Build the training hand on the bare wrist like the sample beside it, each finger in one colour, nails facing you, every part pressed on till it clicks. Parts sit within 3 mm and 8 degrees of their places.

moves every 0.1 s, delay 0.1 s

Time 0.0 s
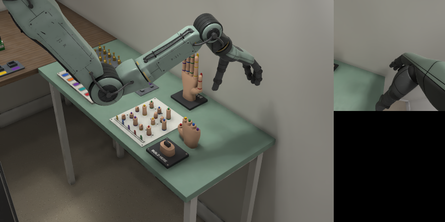C537 R557704558500600500591500541115t519487648i527625649m505626650r484626645e456678515

hold
B495500500
B483500500
B470500500
B463500500
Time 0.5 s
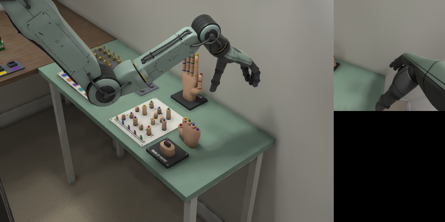C537 R551705556499600500591501541115t519487648i527625649m505626650r484626645e449678512

B465500500
B475500500
hold
hold
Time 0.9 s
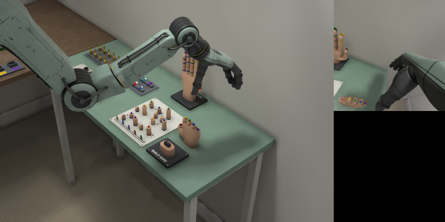C537 R539703550501600500591499541115t519487648i527625649m505626650r484626645e440678508

hold
hold
hold
hold
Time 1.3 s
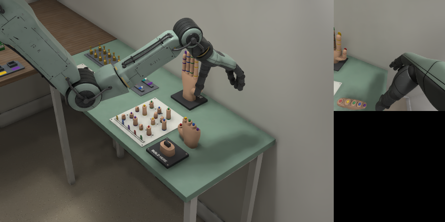C537 R541703551500600500591500541115t519487648i527625649m505626650r484626645e440678508

hold
hold
hold
hold
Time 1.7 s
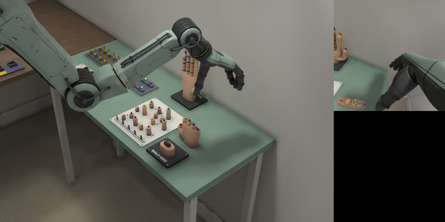C537 R541704551500600500591500541115t519487648i527625649m505626650r484626645e440678508

R494507500500498500500t500502501i500498501m500498500r500498500
R489517501500495500500t500505501i500495501m500494500r500495500
R484528502500491500500t500508501i500492501m500491500r500491500
R481534503500489500500t500510500i500491500m500490500r500490500
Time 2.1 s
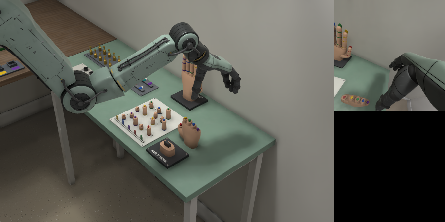C537 R537711552500600500588500548108t520493649i527619650m505620650r484621645e435680506

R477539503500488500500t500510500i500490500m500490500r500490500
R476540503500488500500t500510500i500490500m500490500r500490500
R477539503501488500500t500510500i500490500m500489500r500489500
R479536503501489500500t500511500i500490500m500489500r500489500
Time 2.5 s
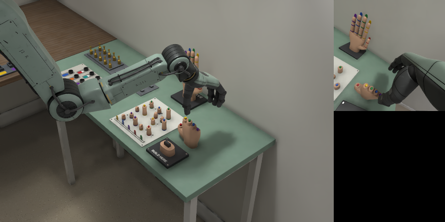C537 R528726553500600499579500561085t520504649i527608650m505608650r484609645e428684503

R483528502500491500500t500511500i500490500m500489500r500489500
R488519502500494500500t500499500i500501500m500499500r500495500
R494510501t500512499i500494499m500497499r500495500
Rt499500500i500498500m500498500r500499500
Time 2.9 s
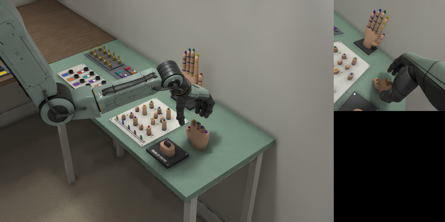C537 R521737554500600500571500570066t520514649i527599650m505599650r484597645e422686501

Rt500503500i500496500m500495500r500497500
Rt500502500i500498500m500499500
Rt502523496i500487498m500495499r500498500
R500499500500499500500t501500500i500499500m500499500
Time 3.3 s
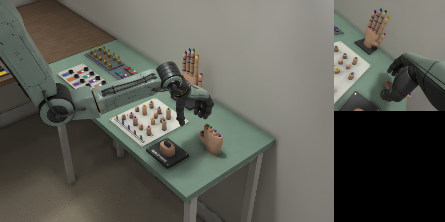C537 R521737554500600500571500570050t520523648i527592650m505595649r484594645e422686501

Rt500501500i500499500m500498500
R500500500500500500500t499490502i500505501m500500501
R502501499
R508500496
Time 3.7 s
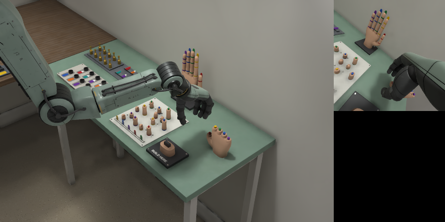C537 R521737554500600500571500571053t520520649i527593650m505593650r484594645e422686501

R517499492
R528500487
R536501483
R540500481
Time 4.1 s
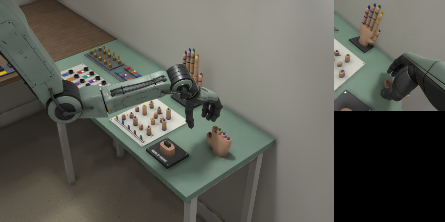C537 R530737550500600500571500571054t519519649i527593650m505593650r484594645e428684501

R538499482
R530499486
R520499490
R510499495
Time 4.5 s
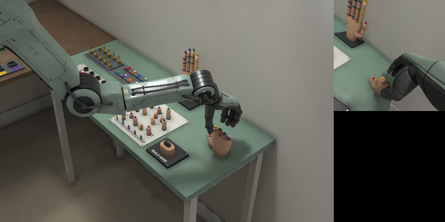C537 R546737542500600500571500571054t519519649i527593650m505593650r484594645e444677501

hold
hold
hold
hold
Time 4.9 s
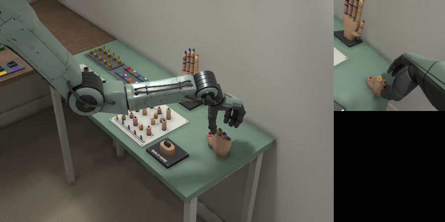C537 R547737542500600500571500571054t519519649i527593650m505593650r484594645e445676501

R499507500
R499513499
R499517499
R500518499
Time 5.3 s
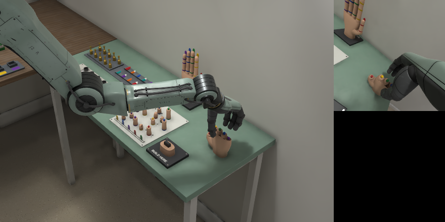C537 R547741541500600500571500571054t519519649i527593650m505593650r484594645e444676501

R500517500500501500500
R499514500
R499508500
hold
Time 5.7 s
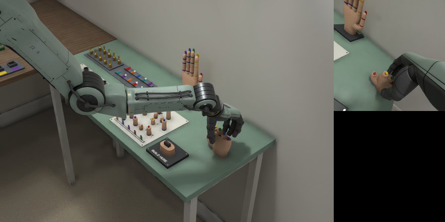C537 R546748541500600500571500570054t519519649i527593650m505593650r484594645e445676501

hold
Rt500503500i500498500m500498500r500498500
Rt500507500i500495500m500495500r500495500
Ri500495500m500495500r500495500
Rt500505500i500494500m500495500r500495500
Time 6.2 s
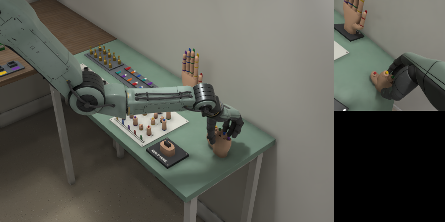C537 R546748541500600500571500570049t520522649i527591650m505591650r484592646e445676501

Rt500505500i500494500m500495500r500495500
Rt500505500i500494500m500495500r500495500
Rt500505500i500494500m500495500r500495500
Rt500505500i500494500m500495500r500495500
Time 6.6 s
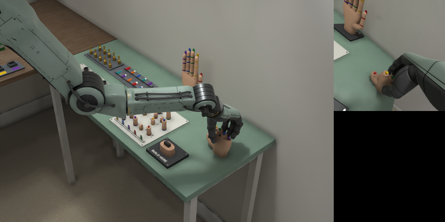C537 R546748541500600500571500570035t520529649i527583650m505584650r484585646e445676501

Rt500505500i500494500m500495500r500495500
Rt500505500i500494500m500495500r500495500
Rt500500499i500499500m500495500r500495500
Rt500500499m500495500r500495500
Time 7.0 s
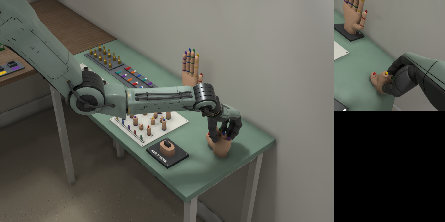C537 R546748541500600500571500570025t519533650i527577651m505577650r484578646e445676501

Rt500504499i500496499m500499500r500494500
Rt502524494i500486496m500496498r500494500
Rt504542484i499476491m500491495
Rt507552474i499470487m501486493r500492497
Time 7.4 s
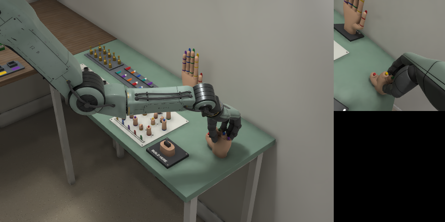C537 R546748541500600500571500570022t520535649i527576650m505575650r484572646e445676501

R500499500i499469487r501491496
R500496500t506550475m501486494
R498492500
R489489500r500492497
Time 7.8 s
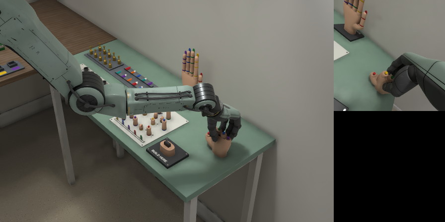C537 R546747541500600500571500570020t521536649i531575650m506575649r484572646e444676501

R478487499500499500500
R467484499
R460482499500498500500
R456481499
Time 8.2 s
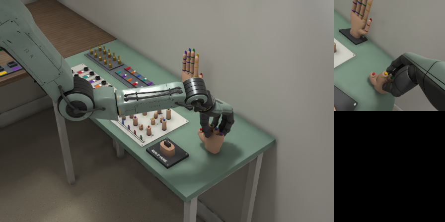C537 R535740541500600500571500571020t521535649i532575650m506575649r483571646e430683499

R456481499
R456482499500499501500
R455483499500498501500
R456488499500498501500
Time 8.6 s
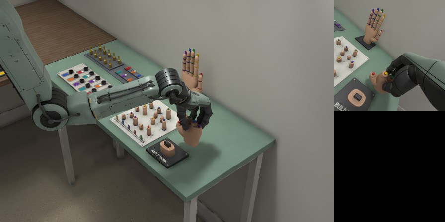C537 R516732540501600500569499572020t521535649i532575650m506575649r483571646e413688496

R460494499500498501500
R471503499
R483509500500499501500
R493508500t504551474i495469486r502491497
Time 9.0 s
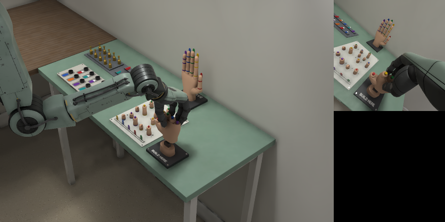C537 R501731540501600500568499574020t521535649i532575650m506575649r483571646e401690493

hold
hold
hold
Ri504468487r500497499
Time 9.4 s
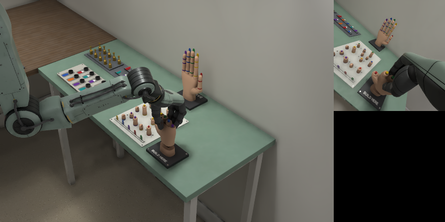C537 R500732540500600500567500574019t521536649i522576650m505573649r485567644e401690493

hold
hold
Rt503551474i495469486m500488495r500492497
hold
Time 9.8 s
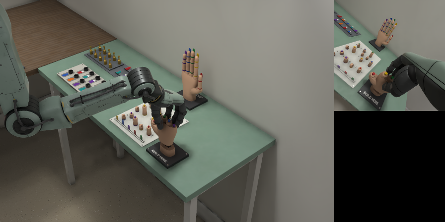C537 R500732540500600500567500574020t521535649i533574650m506574649r484572646e401690493

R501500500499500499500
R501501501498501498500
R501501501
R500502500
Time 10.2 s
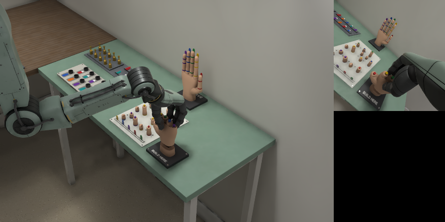C537 R500733540502600498568500573020t521535649i527576650m505574649r483569645e400690493

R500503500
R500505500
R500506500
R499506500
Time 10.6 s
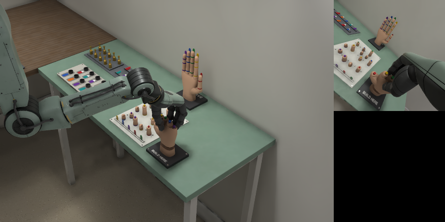C537 R500735540502600498568500573020t521536649i527576650m505574649r483569645e400690493

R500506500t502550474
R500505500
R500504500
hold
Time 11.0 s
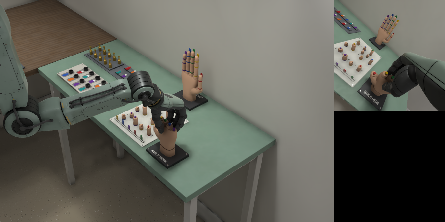C537 R500737540502600498568500573020t521536649i527576650m505574649r483570645e400690493

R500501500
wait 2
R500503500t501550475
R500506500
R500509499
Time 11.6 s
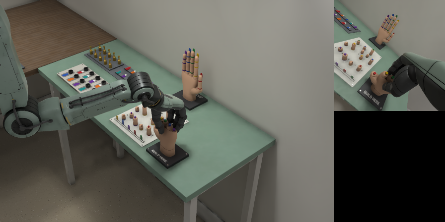C537 R500737540502600499568500573020t521535649i527575650m505574649r483570645e400690493

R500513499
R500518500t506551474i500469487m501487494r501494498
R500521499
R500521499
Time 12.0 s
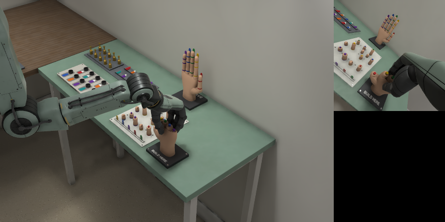C537 R500738540503600499568499573019t521535649i521575650m505574648r483569645e400690493

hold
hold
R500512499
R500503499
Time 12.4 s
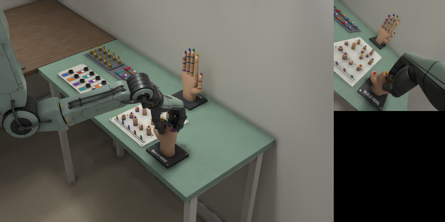C537 R500738540503600498567500574019t521536649i521575650m505574648r483569645e400690493

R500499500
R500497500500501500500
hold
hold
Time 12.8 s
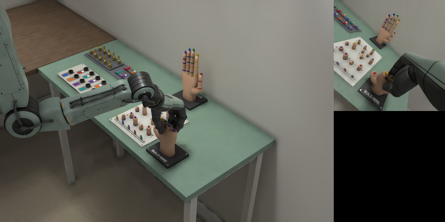C537 R500738540502600498567501574019t521536649i521575650m505574649r483570646e400690493

Rt503539484i505475490m500490496r501496498
Rt501514496i502492498m500497499r500499499
Rt499500500i499500500m500501500r500501500
Rt499500500i498501500
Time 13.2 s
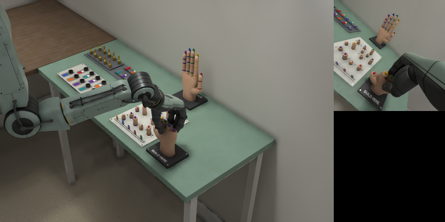C537 R500737540502600498568500574022t522534649i523576650m505575649r483571645e400690493

R500498500t499500500i499501500m500501500r500501500
Rt500500499i499501499r500501500
Rt500498499i498503499m500503500r500503500
Rt499494499i500506500m500507500r500508500
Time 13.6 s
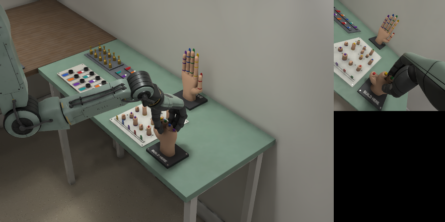C537 R500737540502600498568500573025t522532649i521578650m505576649r483572646e400690493

Rt498492499i501508500m500510500r500512500
Rt498492500i504509500m500512500r500513500
Rm500507501r500510500
Rt499498500i504503500
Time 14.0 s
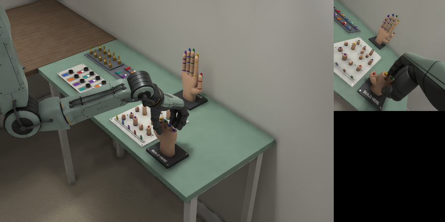C537 R500737540502600498568500573046t520523648i524588650m505589649r483587646e400690493

R500499500m500499500
R500491500t500501500i502500500
R500482500
R500474500
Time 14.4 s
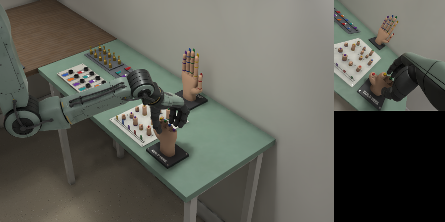C537 R500733540502600498568500573046t519524648i527589650m505588649r483589646e400690493

R500470499
R500473500
R500479500
R500489500
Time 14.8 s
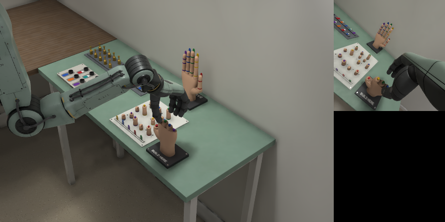C537 R500721540502600498568500573045t519524648i527589650m505588649r483589646e403690494

hold
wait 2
Rt500496501i499505501m500495498r500499499
Rt500485502i497517502m501480485r501484492
Rt500473501i495528500m502466462r502465472
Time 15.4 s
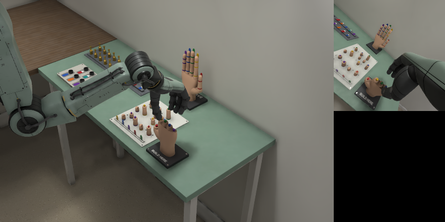C537 R500721540502600498568500573048t519521649i527592651m505585648r483588645e403690494

Rt500470498i494526498m502473452r503463450
Rt500478497i495519497m502487460r503479447
Rm501497483r501494470
Rm501499493r500499489
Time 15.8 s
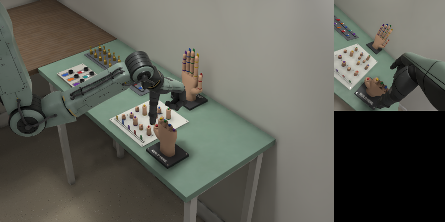C537 R500721540502600498568500573080t519489648i520624649m508553595r487548588e403690494

Rm500500496r500501495
hold
Rr500501497
R499501501t500506502i500498501
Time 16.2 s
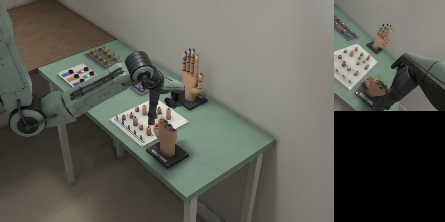C537 R500721540502600498568500573082t519487647i519624649m508552590r487549580e403690494

R496506506t500510501i500494501
R492512513t500512501i500491501
R487519520501500500500t500511500i500491500
R483525527501499501500t500510500i500491500
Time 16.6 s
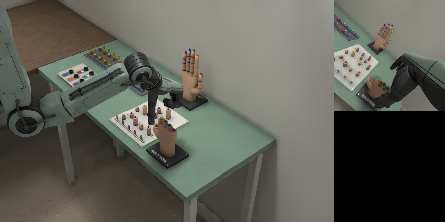C537 R498725544502600498568500573066t519498649i519615650m508552590r487548580e400690494

R480529530501499501500t500510500i500490500
R479530530t500511500i500490500
R481530529t500511500i500489500
R483530525501499500500t500510500i500490500
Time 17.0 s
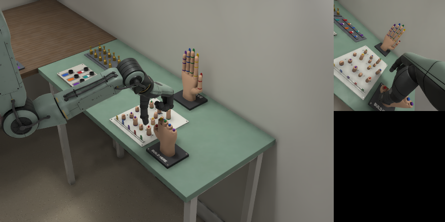C537 R490736555500600499567501574049t519510649i520604650m508552590r487548580e397690493

R488525517502499500500t500509500i500489500
R493519510t500509500i500489500
R498510504t500509500i500489500
Rt500509500i501489500
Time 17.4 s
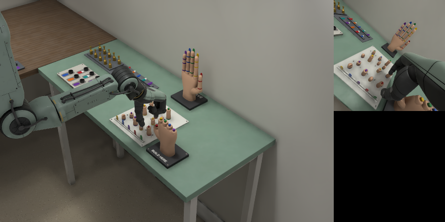C537 R485747563500600500567500575030t519522649i520591650m508552589r487548580e395690492

R500499500t500509500i500495500
Rt500504500i500495500
Rt500500499i500499500
Rt500508498i501490498m500500499r500500499
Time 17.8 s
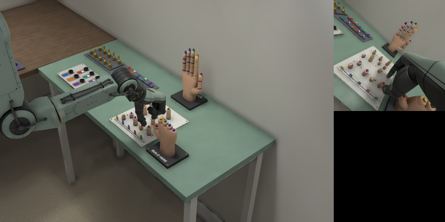C537 R484747563501600500567500575016t519532649i520581650m508552589r487548580e395690492

Rt500501500i500499500m500501500r500499500
Rt501505499i501494499m500500499r500500499
R500502500t500498501i499503501m500500501r500500501
R500510500
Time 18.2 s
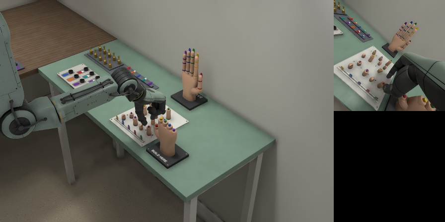C537 R484747563501600500567499575009t520536648i521576649m508552589r487548579e395690492

R500519500
R500523499t500499500i500501500
R500522499
R500513500
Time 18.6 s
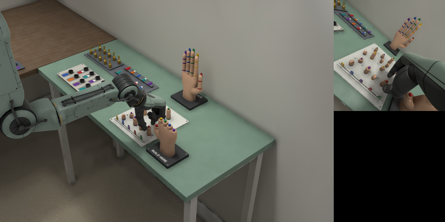C537 R484756563500600500567500575013t519533649i520579650m508552590r487548580e395690492

R500504500
hold
hold
Rt500504500i500497500
Rt500505500i500495500
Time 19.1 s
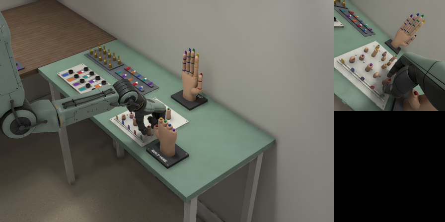C537 R484758563500600500567500575013t519533649i521579650m508552590r487548580e395690492

Rt500505500
Rt500504500i501495500
Rt500504500i501495500
Rt500501500i500497500
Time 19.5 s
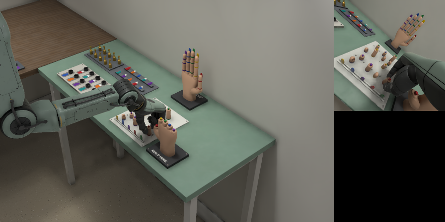C537 R484758563501600500567500575005t519538649i521574650m508552590r487548580e395690492

Rt501505498i501495498m500500499r500500499
Rt501511496i501490496m500500496r500500496
Rt501515495i502486495
Rm500500496r500500496
